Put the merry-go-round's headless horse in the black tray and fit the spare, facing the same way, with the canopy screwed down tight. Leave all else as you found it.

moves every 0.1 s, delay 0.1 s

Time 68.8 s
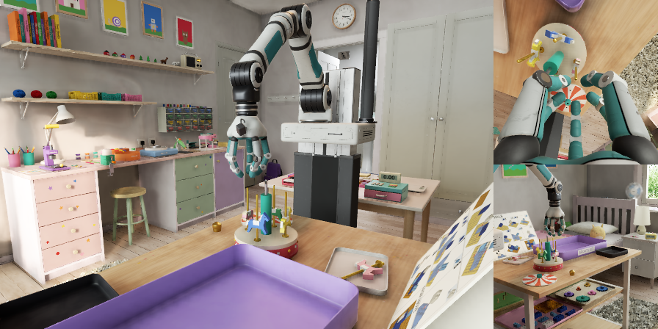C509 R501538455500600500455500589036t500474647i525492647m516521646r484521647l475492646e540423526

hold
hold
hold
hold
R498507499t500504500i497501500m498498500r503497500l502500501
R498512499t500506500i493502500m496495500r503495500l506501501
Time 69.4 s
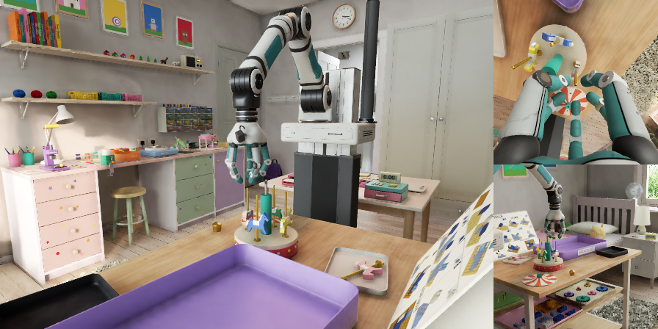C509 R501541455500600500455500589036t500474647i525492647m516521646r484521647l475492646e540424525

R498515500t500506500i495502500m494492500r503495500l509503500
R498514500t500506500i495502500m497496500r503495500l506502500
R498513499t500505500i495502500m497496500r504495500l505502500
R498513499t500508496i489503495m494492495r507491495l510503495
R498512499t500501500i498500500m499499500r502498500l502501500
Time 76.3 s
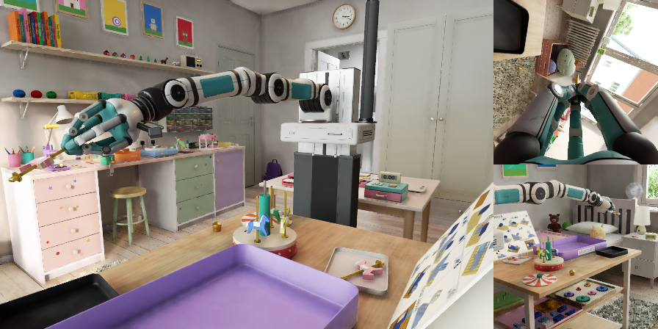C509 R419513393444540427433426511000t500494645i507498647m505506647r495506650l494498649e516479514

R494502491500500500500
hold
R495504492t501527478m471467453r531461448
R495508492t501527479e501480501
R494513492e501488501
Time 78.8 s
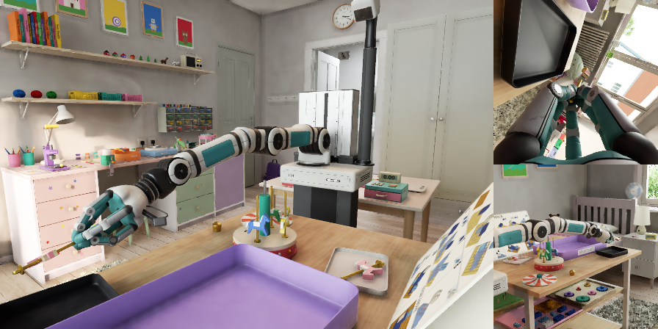C509 R419561393444540427434426511003t500493645i504502645m496509644r488502650l492495650e516525514

R496509494
R495504494i476500482m487471472l537516467
hold
Ri476499483
hold
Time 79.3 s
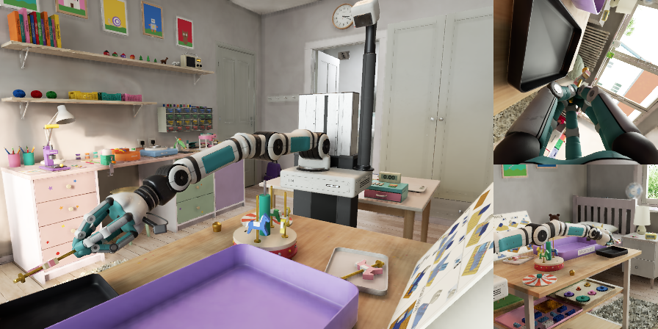C509 R418564393444540427434426511003t500493645i503502644m496508644r487501649l492494650e516529514

Rm487471471
R496505493501500500500t500517489i484496490m490476479r527478476l531514476
R496509493t500513492i489495494m493480485r524484483l525512482
R496513492t500510494i492495496m495483488r521488487l521510486
R496514492t500508495i493496497m497486491r519490489l518510488
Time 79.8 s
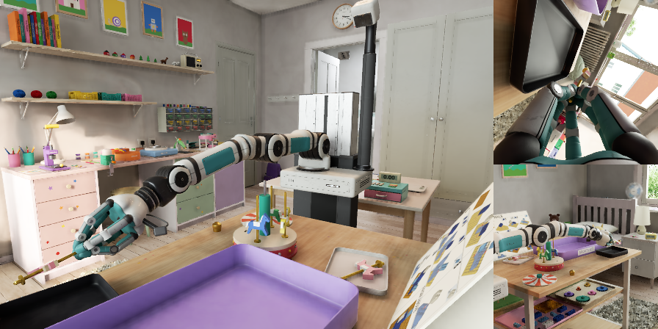C509 R419565393444540428434426510004t500492646i504502645m495508644r487502650l492494650e516530514

R496515492t500507496i494496498m499488494r517492491l516508490
R495514492t500506497i495497498m500490495r516494493l514508492
R497514493t500506497i495497498m500491496r515494493l513508492
R498514495t500505498i496498498m500492497r514494494l511508494
R498512494500501501500m500493497r513495494
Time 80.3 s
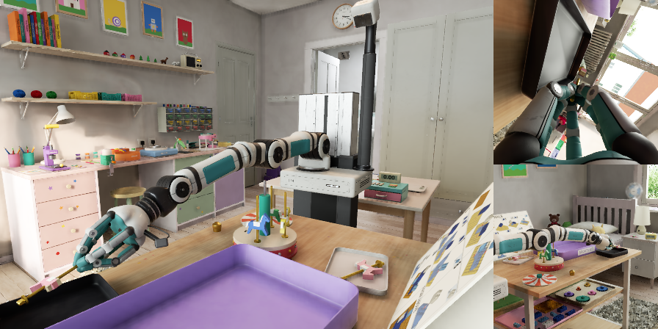C509 R419572393444540428434426510003t500491647i506499646m499508645r488503650l492493650e516535514

R497513495501501500500t500504498l511507494
R501556501508500494500i495499498m499494497r510495495l510506494
R496506494501500500500r509494495
R497537499505500496500i493501496m499492497
R492495490497500502500i492501495l510503494
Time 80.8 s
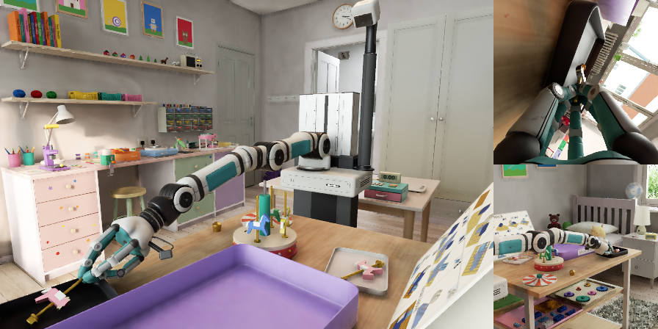C509 R421578394444543429433427508002t500492646i509499648m503510647r493507650l492498650e517536514

R496536498505500496500l508501496
R493493489497500502500r507490494l509502495
R497535497504500496500i492500496m497491495r506490494l507500496
R492493489497500503500i492501496l509502495
R496535498504500497500l507500496
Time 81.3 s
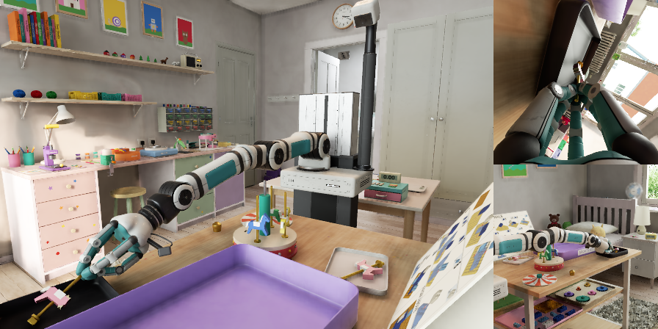C509 R420579394444544430432427509002t500495645i509499648m505511649r495509651l494501649e517540514

R492493489497499502500i490501495l509501495
R497535498504500496500i492501496l507499496
R492492489497500503500i491501495l509500495
R497535497504500497500l507499496
R492493489497500503500r506490495l508500496
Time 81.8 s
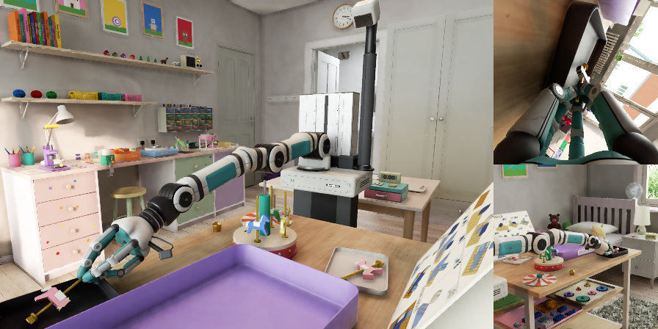C509 R421578394444544430432427508003t500494645i510499648m506511648r496510650l493500649e516538514

R494490490i492501496r505489495
R496538497504500496500i490501495
R495503493499500500500i492503496m495493496
Ri491501496
R496538498504500497500i490501495r505489494
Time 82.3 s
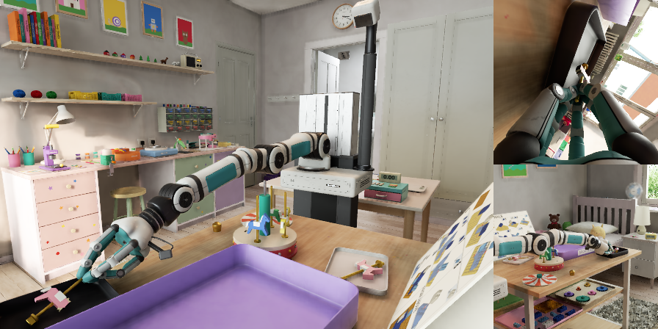C509 R421578394444544429432427509003t500494646i510499648m507511648r496510651l493500649e517538514

R495503493500500500500t500502499i492503496r506491495
Ri491501495r505490494
Rt500502499l508501496
Rt500502499l508501496
Rt500498500i501499500m501501500r499501500l499498500
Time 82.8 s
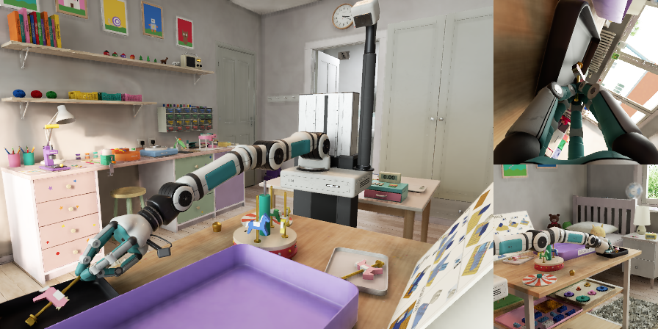C509 R420577393444542429433426510002t500492646i509497648m506509648r495508650l493499649e517537514

hold
Rt500498500i502500500r499501500l499498500
R499547501507500495500t500498500i502500500m501501500r499501500l499499500
R495502494500500500500t500498500m501501500
R497537499505500496500t500498500i501499500m501501500r498501500l499497500
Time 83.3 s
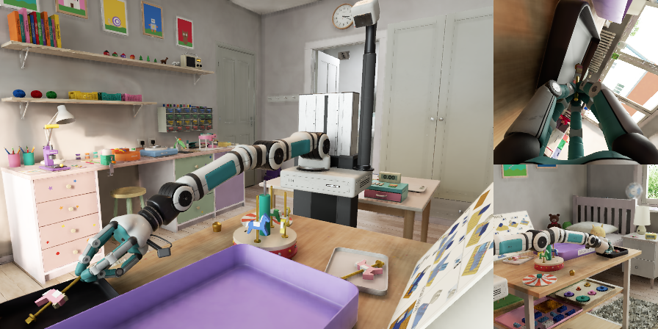C509 R420578393444543429433427509005t500494644i512497648m507511649r494510650l492500649e517539514

R492494490498500502500t500498500i501499500m501501500r498500500l499497500
Rt500498500i501499500r498500500l499497500
R496539498504500496500t500498500i501499500m501501500r497500500l499497500
R495506493499500500500t500497500i501499500r498500500l499497500
Rt500495503m501501500r498500500l499497500
